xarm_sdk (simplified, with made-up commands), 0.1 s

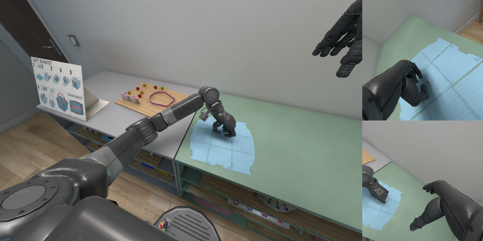R 462 -164 407, 0 0 -100, 100 0 0, 96, tips 15 -12 123, 21 106 124, 4 106 125, -13 107 122, -28 104 102. L 497 -17 25, 0 0 -100, 8 100 0, 8, tips 17 -30 106, 18 -64 108, 6 -43 74, -10 -41 66, -21 -39 60. Base. Head 22 44. Camera 95 29 509, 63 27 -73, 37 -93 -2
right.set_servo_cartesian([461.6, -164.1, 406.9, -179.9, -0.2, 90.0])
right.set_gripper_position(850)
right.move_thumb(14.9, -12.0, 123.1)
right.move_index(21.1, 105.6, 124.2)
right.move_middle(3.9, 106.3, 125.3)
right.move_ring(-12.5, 106.7, 121.6)
right.move_little(-28.2, 104.4, 102.2)
left.set_servo_cartesian([496.8, -17.5, 24.7, 179.8, 0.2, 175.3])
left.set_gripper_position(72)
left.move_thumb(17.3, -30.3, 106.4)
left.move_index(17.9, -63.6, 108.0)
left.move_middle(6.4, -43.2, 74.0)
left.move_ring(-9.8, -40.7, 65.9)
left.move_little(-21.1, -39.5, 59.5)
base.move(0.0, 0.0, 0.0)
head.move(21.7, 43.8)

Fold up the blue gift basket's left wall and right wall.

right.set_servo_cartesian([461.4, -163.9, 407.0, -179.9, -0.2, 90.0])
left.set_servo_cartesian([496.1, 15.4, 58.6, 179.8, 0.1, 175.3])
left.set_gripper_position(73)
left.move_thumb(17.3, -29.9, 106.4)
left.move_index(17.5, -63.3, 107.8)
left.move_middle(6.3, -43.3, 73.4)
left.move_little(-20.8, -39.5, 59.7)
